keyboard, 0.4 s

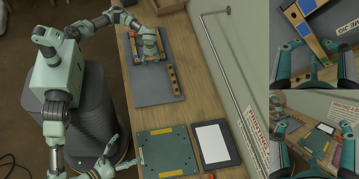R -101 1062 321, 74 25 62, 52 38 -77, 142, tips 0 -82 147, 71 41 147, -71 41 147. L 17 1325 1012, 0 100 5, -16 -5 99, 51, tips 0 33 147, 29 -17 147, -29 -17 147. Base. Camera 1347, -5 86 51, 100 6 0

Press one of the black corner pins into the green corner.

L> d14 r46 s10 k1 l4 x1 index -1 0 0
